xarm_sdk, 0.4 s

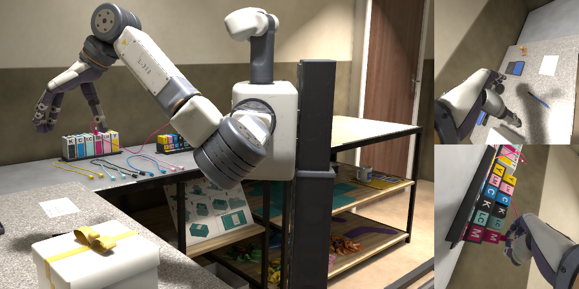R 413 -685 105, 37 -92 -14, 91 34 24, 0, tips 12 41 105, 19 55 109, 7 45 63, -10 43 56, -22 41 51. L 418 465 313, 0 0 -100, -100 0 0, 96, tips 15 12 123, 21 -106 124, 4 -106 125, -13 -107 122, -28 -104 102. Base. Camera 38 1239 458, 11 -97 -22, -99 -12 0
right.set_servo_cartesian([413.4, -685.4, 105.1, 119.9, 73.9, 51.2])
right.set_gripper_position(0)
right.move_thumb(12.3, 40.7, 104.9)
right.move_index(18.5, 55.0, 108.9)
right.move_middle(6.7, 45.2, 62.7)
right.move_ring(-10.2, 42.8, 56.2)
right.move_little(-22.0, 41.4, 51.2)
left.set_servo_cartesian([418.3, 464.6, 313.0, -179.9, -0.3, -89.9])
left.set_gripper_position(850)
left.move_thumb(15.1, 12.0, 123.1)
left.move_index(21.1, -105.7, 124.2)
left.move_middle(4.0, -106.2, 125.3)
left.move_ring(-12.5, -106.9, 121.6)
left.move_little(-28.1, -104.4, 102.2)
base.move(0.0, 0.0, 0.0)

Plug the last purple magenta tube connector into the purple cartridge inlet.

right.set_servo_cartesian([412.1, -685.0, 106.0, 125.7, 74.5, 56.9])
right.set_gripper_position(3)
right.move_thumb(18.8, 50.9, 99.1)
right.move_index(21.6, 39.3, 99.4)
right.move_middle(6.7, 45.3, 62.7)
right.move_ring(-10.3, 43.0, 55.9)
right.move_little(-21.5, 41.2, 51.3)
left.set_servo_cartesian([420.5, 460.2, 314.7, -180.0, 0.0, -89.9])
base.move(-0.1, -0.2, 0.0)
